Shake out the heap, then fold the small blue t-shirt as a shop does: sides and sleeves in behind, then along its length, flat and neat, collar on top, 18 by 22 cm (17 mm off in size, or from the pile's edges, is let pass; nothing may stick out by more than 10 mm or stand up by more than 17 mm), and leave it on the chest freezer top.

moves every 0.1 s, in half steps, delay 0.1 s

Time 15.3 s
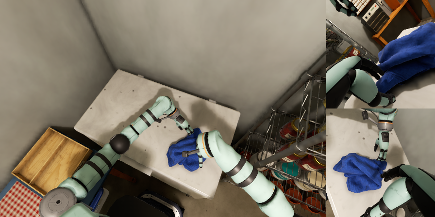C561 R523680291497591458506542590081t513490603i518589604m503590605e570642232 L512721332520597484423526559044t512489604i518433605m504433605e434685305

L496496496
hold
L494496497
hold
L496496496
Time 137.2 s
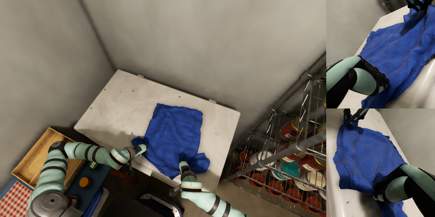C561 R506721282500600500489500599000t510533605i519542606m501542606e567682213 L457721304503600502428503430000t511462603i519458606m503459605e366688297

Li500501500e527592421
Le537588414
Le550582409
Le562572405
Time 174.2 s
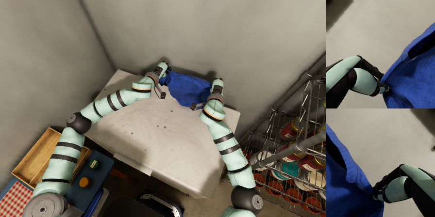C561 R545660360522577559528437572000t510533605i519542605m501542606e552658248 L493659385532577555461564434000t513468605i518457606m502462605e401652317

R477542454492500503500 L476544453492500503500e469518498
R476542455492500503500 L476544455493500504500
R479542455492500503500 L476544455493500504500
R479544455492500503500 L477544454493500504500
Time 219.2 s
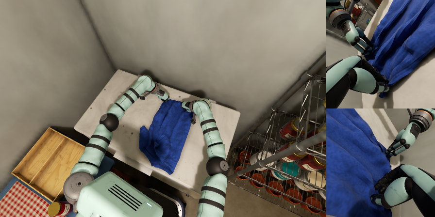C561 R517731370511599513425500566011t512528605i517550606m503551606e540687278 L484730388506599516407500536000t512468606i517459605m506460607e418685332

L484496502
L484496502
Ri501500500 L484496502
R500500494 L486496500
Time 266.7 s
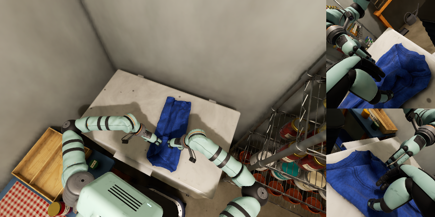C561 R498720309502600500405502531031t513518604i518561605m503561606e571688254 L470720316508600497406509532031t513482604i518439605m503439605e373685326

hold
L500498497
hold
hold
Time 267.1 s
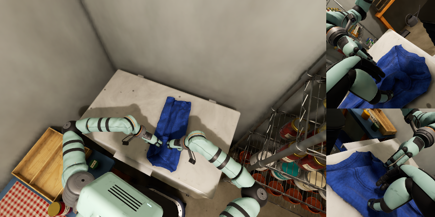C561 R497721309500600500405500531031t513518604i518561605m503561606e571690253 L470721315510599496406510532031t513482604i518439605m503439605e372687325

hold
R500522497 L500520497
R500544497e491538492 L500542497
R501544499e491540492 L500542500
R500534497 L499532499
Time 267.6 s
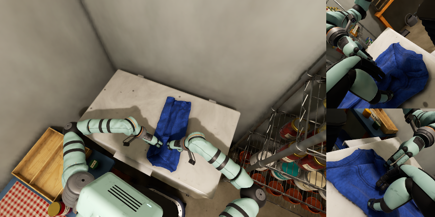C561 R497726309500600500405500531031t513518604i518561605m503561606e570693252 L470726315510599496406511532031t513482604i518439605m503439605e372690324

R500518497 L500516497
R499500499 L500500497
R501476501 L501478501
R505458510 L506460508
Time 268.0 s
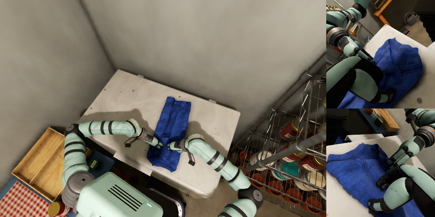C561 R497731309500600500405500531031t513518604i518561605m503561605e570697252 L470730315510599496406510532031t513482604i518439605m503439605e372693324

R511452529500502500500 L512454525500498500500
R516458548 L520462540
R519478556500502500500 L524480547500498500500
R520502555 L523502546
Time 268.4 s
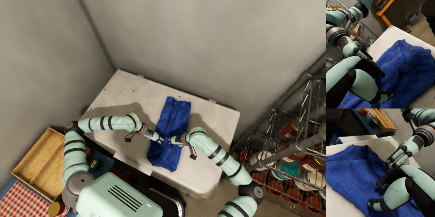C561 R499722315500600500405500531031t513518604i518561605m503561605e568691256 L473722321510599497406510531031t513482604i518439605m503439605e375688326

R514522535 L514520529
R505534513 L506532511
R501536501 L501532501
R500530497 L500528497
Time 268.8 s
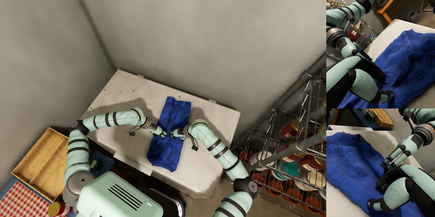C561 R502727324500600499405500532031t513518604i518561605m503561605e565693259 L476726328510599496405510531031t513482604i518439605m503439605e379691327

R500516497 L500514497
R501500499 L500500497
R501478501501502499500 L500480503501498501500
R503460511503504500500 L503464511503498503500
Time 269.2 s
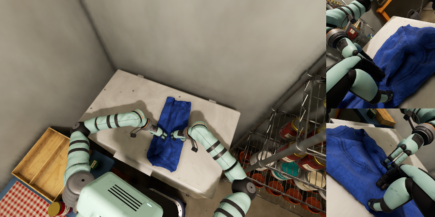C561 R502731324500600500405500532031t513518604i518561605m503561605e564695258 L476730328510599497405510531031t513482604i518439605m503439605e379693326

R508456529503506500500 L507458531506500505500
R516462548504508498500 L510464551506500508500
R520482557506510497500 L512482560506500508500
R519502556506508497500 L512502560509500508500
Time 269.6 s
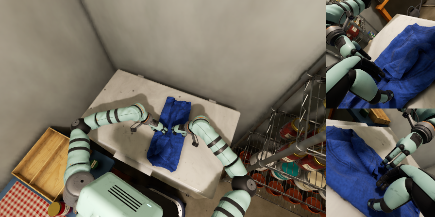C561 R504723331501600502407500536031t513518604i518561605m503561605e563690262 L477723335506600500405506530031t513482604i518439605m503439605e383688329

R512520536504506498500 L507520539506500505500
R506532514 L503530514503500503500
R500532500 L501532501
R500526497 L500526497
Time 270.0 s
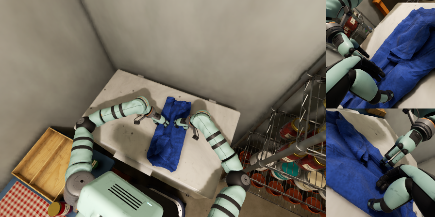C561 R507727340502600504408500540031t513518604i518561605m503561605e559692265 L479727345501600503405500531031t513482604i518439605m503439605e388689330

R500516497 L500514497
L500504497
hold
hold
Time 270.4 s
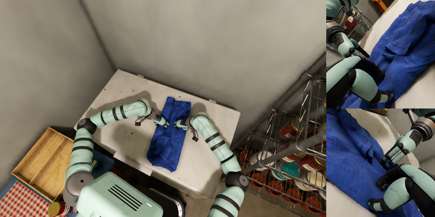C561 R507731340502600504409500540031t513518604i518561605m503561605e558694265 L479731345501600503405500530031t513482604i518439605m503439605e388691330

R501480501501502499500 L501480501
R503464508504506498500i500501500 L503464511503500500500
R508458527506512497500 L511460529504500498500
R513464545506516497500 L517464546504500498500
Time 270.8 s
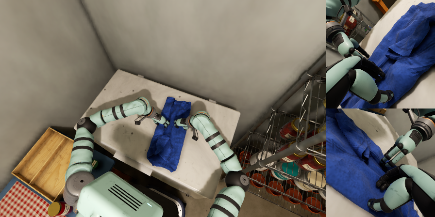C561 R507728341503600506409500542031t513518604i518561605m503561605e559692265 L479727346501600504405500530031t513482604i518439605m503439605e388689331

R514482555506518497500 L520482557504500498500
R514502552507518496500 L519502556507500498500
R510518534506512497500 L512518536
R505528513 L506528514
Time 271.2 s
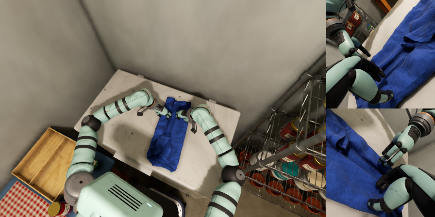C561 R510724352506599509416501554031t513518604i518561605m503561605e554688270 L483724358502600507405500531031t513482604i518439605m503439605e396688332

R501528501 L501528501
R501524496 L499524499
R500514494 L500512497
R499500499501502499500 L500500497
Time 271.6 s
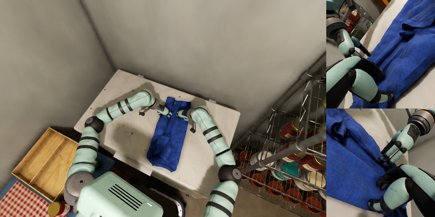C561 R511731355507599510417500555031t513518604i518562605m503561605e552692270 L483731361502600508405500531031t513482604i518439605m503439605e397691332

R501480501501506499500i500499500 L501480501
R503464508503508500500 L503464508501500499500
R506458522506516500500 L509458525504500498500
R512464536506522500500 L517462543507500498500
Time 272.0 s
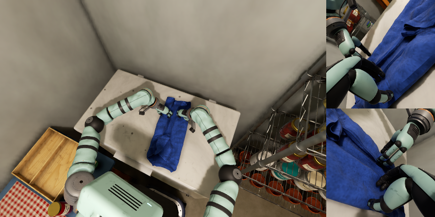C561 R511728356508599511419500558031t513518604i518561605m503561605e552690271 L484728362503600508405500531031t513482604i518439605m503439605e398690332

R516482545506524500500 L520482552
R514502543507524498500 L519502550504500498500
R509520528506516497500 L511518532
R505528510504508498500 L505528513504498498500
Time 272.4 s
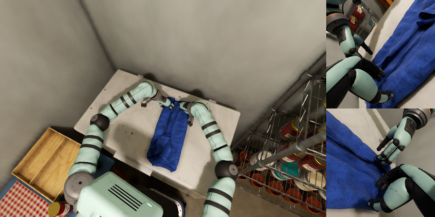C561 R514724366510599513430498571031t513518604i518561605m503561605e547686274 L487724373504599511405500531031t513482604i518439605m503439605e407687333

R500528500 L501528501
R498524496 L500522497
R501512496 L498514496
hold
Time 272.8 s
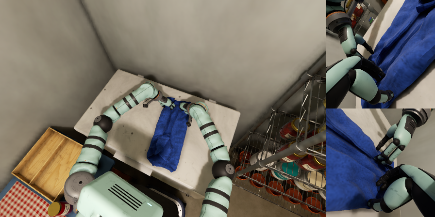C561 R514731367511598514433497574031t513518604i518561605m503561605e545690275 L488730375505599513405500530031t513482604i518439605m503439605e409690332

R504498496 L499498499
R505498494 L496496499
R505498494 L494496497
R504494496500502500500i500501500 L496494499
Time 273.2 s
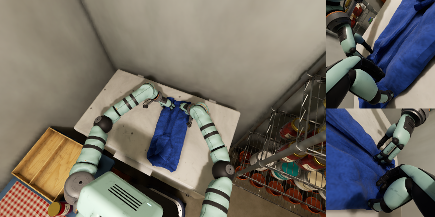C561 R515731367511598515433497574031t513518604i518561605m503561605e546690274 L487731375505599513405500530031t513482604i518439605m503439605e408691332

R503480500500506500500 L500478503
R502464504503510500500 L504462507
R499458518506518500500 L513458518503500500500
R500462533507526498500i500499500 L521464530504500498500
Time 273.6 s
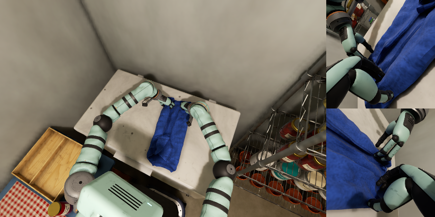C561 R516728368512598514436496577031t513518604i518562605m503561605e547688274 L487727377505599513405500530031t513482604i518439605m503439605e409688333

R505480538508528497500 L520482540504500498500
R508502538508528497500 L517502541
R506518522506518500500 L512518525503500500500
R502528507503508500500 L504528507
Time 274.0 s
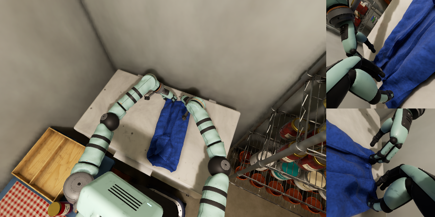C561 R516724377516597517453493588031t513518604i518561605m503561605e540684278 L492724385506599515405501530031t513482604i518439605m503439605e422683332

R500528500 L500528500
R500524494 L497524497503500500500
R500512494 L498512493
R501502496 L498502493
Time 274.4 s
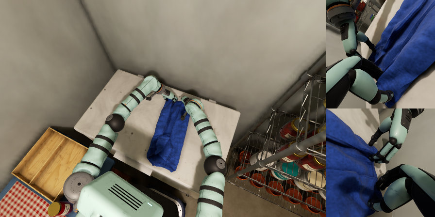C561 R517731378517597517456492589031t513518604i518561605m503561605e537687279 L492731387506599516405500531031t513482604i518439605m503439605e426685331

R504498493 L493498496
R507498493 L490498499
R510498495 L490496499
R508498494 L491496497i500501500
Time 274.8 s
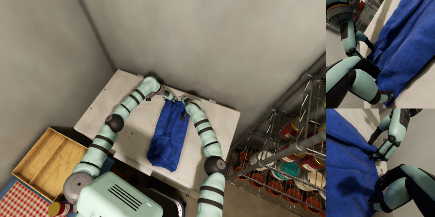C561 R518731378517597517456492589030t513519604i518561605m503561605e538687278 L491731388506598517405500531031t513482604i518438605m503439605e425686331

R505498494t500498500
hold
hold
hold
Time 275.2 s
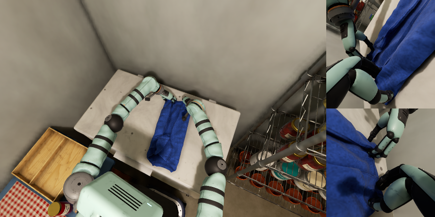C561 R519731378517597517456492589030t513519604i518561605m503561605e538687278 L490731388506598516405500531031t513482604i517439605m503439605e424686331

Rt500497501
L498496493
L497494492i501501500
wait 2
Rt500497500
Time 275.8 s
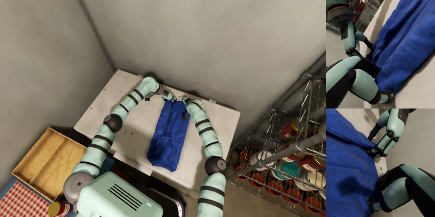C561 R519731378517597517456492589030t513518605i518561605m503561605e538687278 L490731387506598517405500531031t513482604i518439605m503439605e423686331

Li499500500
R500488494500496500500t500504500i500495500m500495500 L503486494t500495500i499505500m500505500
R498470493497490500500 L508468491
R490458485494484500500t500505500i500495500m500494500 L507458496503500500500i500505500m500505500
R474456470493480502500t500505500i500496500m500496500 L495456506t500496500i500504500m500504500
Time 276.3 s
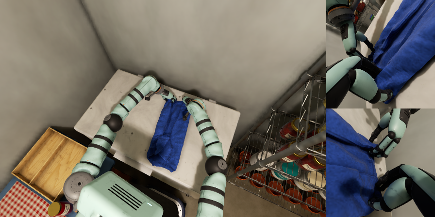C561 R519729378516597516453493588025t513520605i518557605m503558606e539686279 L491728387505598516405500531024t513479604i518443605m503442605e423685332

R460470457490476502500t500507498i500496499m500497499e515490495 L489470514504500498500t501494499i500504499m500502499
R456490450490474502500t500501500i500499500m500499500e514500494 L493490516t501487496i500509497m500504498
R463512460490478502500t500503499i500497499m500498499 L496512510t500501500i500501500m500501500
R481530477493486502500t501509498i500493498m500496499 L499528501503500500500t500497499i500503499m500502500
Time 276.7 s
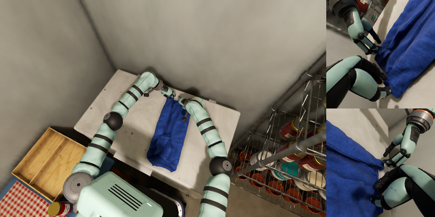C561 R511723370514598513438498579015t513526604i518553605m503554605e543684277 L490723391506598519405500531011t513472603i518449604m504446604e426681332

R493536490496492502500t500501500i500499500m500499500 L498536496t499505502i500496501m500499501
R498530496t499497501i500503501m500501501 L497530494t500498500i500501500m500501500
R498518496m500502501 L498516493t500503501i500496501m500499500
R498506496 L497504492
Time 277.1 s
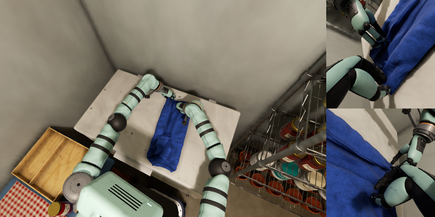C561 R509730367512599510433500574011t513528604i518551605m503552605e542688277 L490730392506598519405500531012t513472604i518449604m504447605e430682330

Lt500504501m500499501
Rt500498501i500502501 Lt500502501i500497501
hold
hold
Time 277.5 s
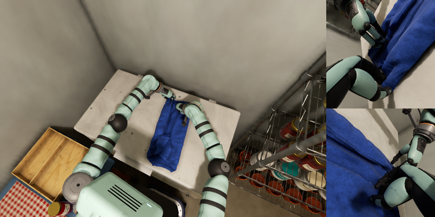C561 R509731367512599510433500574014t512526604i517552605m503553605e541689277 L490731392506598520405500531016t513475605i517447605m503446606e430682330

R501488496500498500500t500498500i501502500 L498488493i501497501
R500472494499494501500i501503500 L497470492
R497460486499488501500i500501500 L494458483497500500500
R491458469499484501500t501500500 L490458466496500502500i500501500
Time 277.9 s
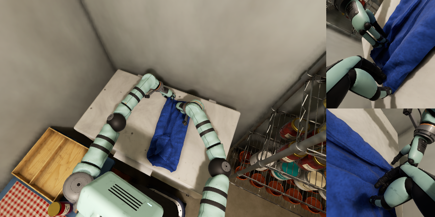C561 R509728367511599510430501572017t512524605i518554605m503553605e542688277 L490727392506598519405500531017t513475605i518445606m503446606e428682331

R486470454497482503500t500501500 L487470452496500502500e438512513
R484490450496480504500t500501500i500499500 L484490447494500500500e439516509
R489510459496484504500 L486512457494500500500
R495528476497490503500 L492528476
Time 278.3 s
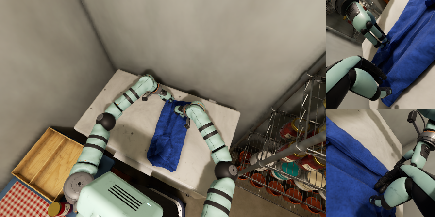C561 R506724358508599510421500561016t513525605i518554605m503553605e548688274 L487724382505599516405500530016t513475605i518446606m503446606e414685333

R498534490499494501500 L498534490497500500500
R500528497 L501528496
R500518497 L500518494
hold
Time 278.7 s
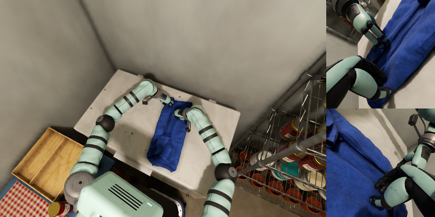C561 R505731356506599509419500558016t513525605i518553605m503553605e548692272 L487731381505599515405500530016t513475605i518446606m503446606e412689332

hold
R500500497
hold
Lm500500499
R500490497500498500500t501500500i500501500 L500488497
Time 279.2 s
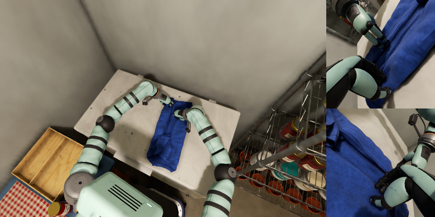C561 R505731356506599509419500559016t512525605i518553605m503553605e548693272 L487731380505599515405500530016t513475605i518446606m503447606e412690332

R500472494497496500500 L500470497499500501500
R497458486496492502500 L495458487
R491458469497488503500 L491458469496500502500m500500501
R484470455497488503500 L487472455
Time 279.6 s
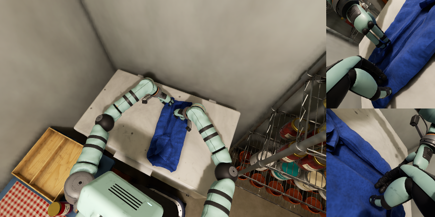C561 R505727355506600507417501556016t513525605i518554605m503553605e549690273 L487726380505599514405500530016t513475605i518446606m504447605e411687333

R484490450496488502500 L487492449496500502500
R487512458496490502500 L489512459496500502500
R494530478497492503500 L494528478496500502500
R498534493 L498532490
